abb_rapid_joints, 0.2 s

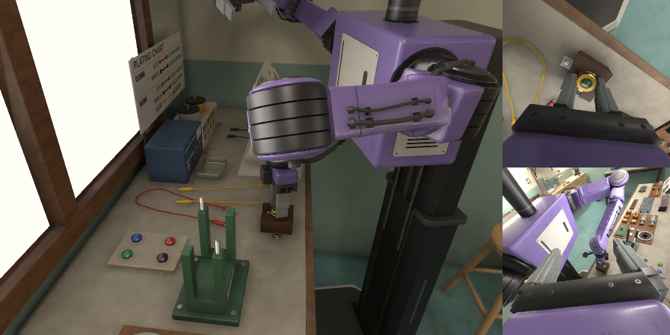R joints 129 77 75 117 145 94 -93, 333 -153 1268, -36 87 -35, 93 36 -5, 94. L joints 98 25 60 130 56 77 -88, 286 48 856, 0 0 -100, -12 99 0, 35. Torso joints 773. Base. Camera 431 726 1377, -10 -85 -51, -99 11 1
T_ROB_R: MoveAbsJ [128.7,76.8,74.7,116.7,144.5,94.1,-92.9], vmax, fine, tool0;
T_ROB_R: g_MoveTo 94.0;
T_ROB_L: MoveAbsJ [97.7,24.8,60.0,130.4,55.5,77.2,-88.3], vmax, fine, tool0;
T_ROB_L: g_MoveTo 34.9;
Set_torso [772.6];
Set_base [0.0,0.0,0.0];

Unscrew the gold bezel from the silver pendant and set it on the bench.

T_ROB_R: MoveAbsJ [128.5,76.9,74.7,116.8,144.5,94.1,-93.0], vmax, fine, tool0;
T_ROB_L: MoveAbsJ [91.6,27.5,64.5,130.2,50.4,83.7,-52.2], vmax, fine, tool0;
T_ROB_L: g_MoveTo 0.0;
Set_torso [773.5];
Set_base [0.1,0.0,0.0];
